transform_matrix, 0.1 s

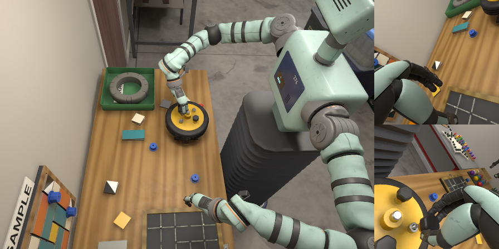R 431 -63 1049, -1 0 -100, -40 92 0, 21, tips 13 22 104, 20 56 105, 5 56 105. L 399 376 1103, 0 0 -100, -83 56 1, 47, tips 13 -9 105, 20 -69 106, 6 -69 105. Base. Camera 522 587 1898, -11 -55 -83, -99 6 9
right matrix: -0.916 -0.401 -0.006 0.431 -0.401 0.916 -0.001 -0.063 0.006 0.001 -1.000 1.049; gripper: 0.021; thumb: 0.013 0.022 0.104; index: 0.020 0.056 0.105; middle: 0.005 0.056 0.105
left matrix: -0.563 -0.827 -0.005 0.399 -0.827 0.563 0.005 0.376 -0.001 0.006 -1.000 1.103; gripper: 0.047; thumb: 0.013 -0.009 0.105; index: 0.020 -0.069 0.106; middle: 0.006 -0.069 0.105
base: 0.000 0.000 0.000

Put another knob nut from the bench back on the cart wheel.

right matrix: -0.832 -0.554 -0.007 0.428 -0.554 0.832 -0.004 -0.050 0.008 0.001 -1.000 1.033; gripper: 0.006; thumb: 0.014 0.034 0.101; index: 0.019 0.048 0.103; middle: 0.005 0.050 0.103
left matrix: -0.563 -0.826 -0.004 0.399 -0.826 0.563 0.005 0.376 -0.001 0.006 -1.000 1.103; thumb: 0.013 -0.010 0.105; index: 0.020 -0.068 0.106; middle: 0.005 -0.068 0.105
